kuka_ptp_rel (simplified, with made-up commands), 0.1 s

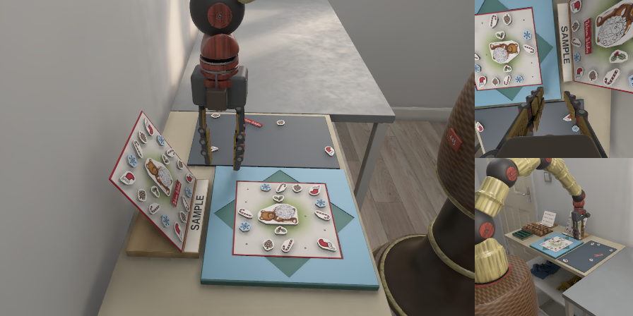R joints -13 44 25 64 1 47 -77, 726 164 62, -1 1 -100, 100 -2 -1, 45. Torso joints 250. Camera 655 709 495, 6 -78 -63, -100 -8 0

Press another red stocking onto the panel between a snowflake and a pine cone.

PTP_REL {A1 1.56, A2 1.24, A3 -0.46, A4 -1.20, A5 -0.22, A6 0.52, A7 -3.37}
